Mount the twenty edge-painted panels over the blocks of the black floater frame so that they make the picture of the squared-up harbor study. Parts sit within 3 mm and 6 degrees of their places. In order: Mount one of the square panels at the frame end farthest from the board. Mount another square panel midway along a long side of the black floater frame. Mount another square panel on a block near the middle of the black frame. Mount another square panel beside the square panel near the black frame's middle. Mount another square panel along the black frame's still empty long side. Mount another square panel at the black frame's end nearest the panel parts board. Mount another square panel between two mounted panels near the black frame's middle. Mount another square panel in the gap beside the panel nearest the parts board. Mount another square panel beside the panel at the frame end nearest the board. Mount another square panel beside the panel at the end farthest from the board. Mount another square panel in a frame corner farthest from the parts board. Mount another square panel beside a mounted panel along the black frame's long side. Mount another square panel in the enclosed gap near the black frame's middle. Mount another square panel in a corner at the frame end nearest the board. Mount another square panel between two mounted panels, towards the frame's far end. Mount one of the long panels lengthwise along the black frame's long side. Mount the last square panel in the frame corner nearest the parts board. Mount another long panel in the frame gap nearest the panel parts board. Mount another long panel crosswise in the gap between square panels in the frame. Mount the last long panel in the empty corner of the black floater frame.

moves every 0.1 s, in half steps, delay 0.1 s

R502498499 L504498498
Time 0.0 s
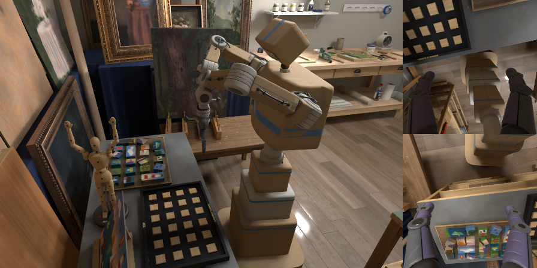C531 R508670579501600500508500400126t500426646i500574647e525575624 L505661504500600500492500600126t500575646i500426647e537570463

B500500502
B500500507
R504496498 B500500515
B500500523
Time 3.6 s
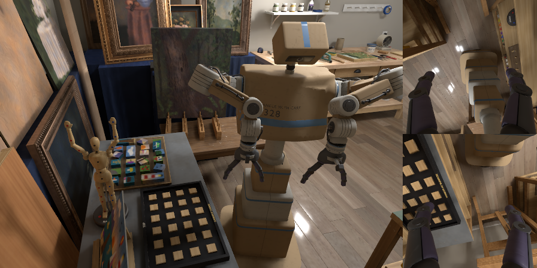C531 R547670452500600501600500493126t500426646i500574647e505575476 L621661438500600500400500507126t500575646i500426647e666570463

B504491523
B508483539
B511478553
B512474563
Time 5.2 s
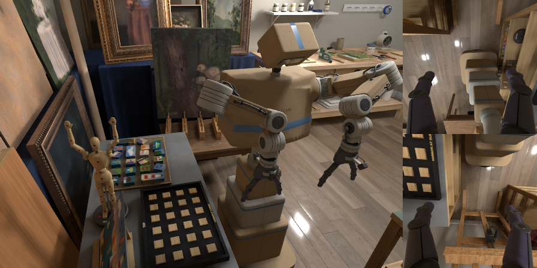C531 R560670428500600501596500527126t500426646i500574647e513575436 L634661440500600500404500472126t500575646i500426647e668571479

hold
hold
R501492502 L501492502
R501482502e497504493 L501482502e500492496
R499470503e495500489 L500472504e500482496
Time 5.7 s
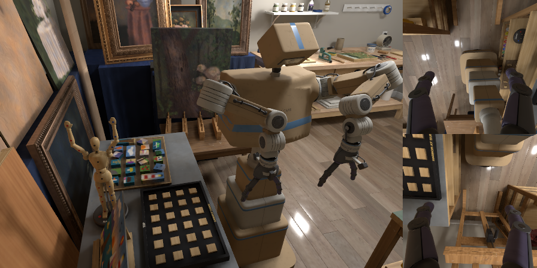C531 R561668428500600501596500527126t500426646i500574647e512575436 L634659440500600500404500472126t500575646i500426647e668570479

R499462503e496490491 L500462504e500472496
R500456504e499482494 L500454504e499466498
R502444504e498474496 L501444502e497460499
R502446504e498472496 L501446502e497460499
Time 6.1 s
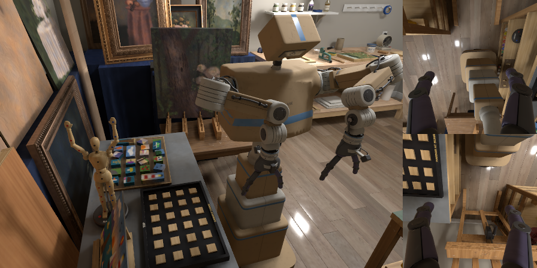C531 R560659428500600501596500527126t500426646i500574647e511571434 L634650440500600500404500472126t500575646i500426647e669562479

R501452502e501472497 L501452502e497464497
R501460502e503474497 L499460503e498468496
R501458502e503472497 L500460504e498466496
R500456504e501470497 L502458504e498464496
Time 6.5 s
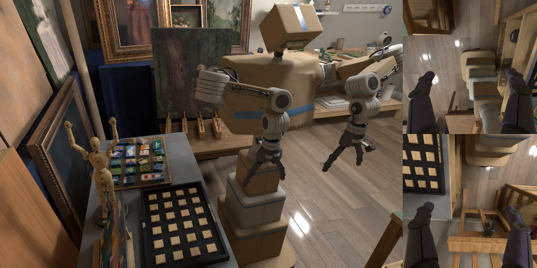C531 R561649428500600501596500527126t500426646i500574647e510565434 L634641440500600500404500472126t500575646i500426647e669554479

R500454504e501468497 L502454504e497462499
R500456504e503470497 L499454503e497464499
R502460504e503472497 L499458503e498466496
R501458502e503470497 L502458504e498464496
